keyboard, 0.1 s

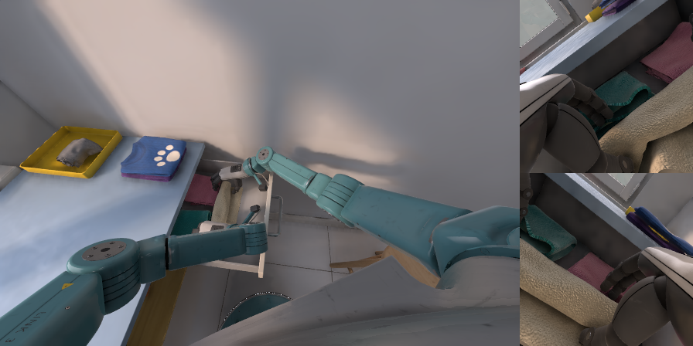R -134 626 370, -33 94 -12, -94 -33 7, 53, tips 15 12 124, 21 81 125, 4 79 125. L -155 624 202, -21 96 19, 97 23 -11, 55, tips 15 -10 124, 21 -80 126, 4 -80 125. Base. Head -20 54. Camera 1247, 0 81 58, 100 0 0

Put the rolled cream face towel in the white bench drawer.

R> l1 z2 L> z8
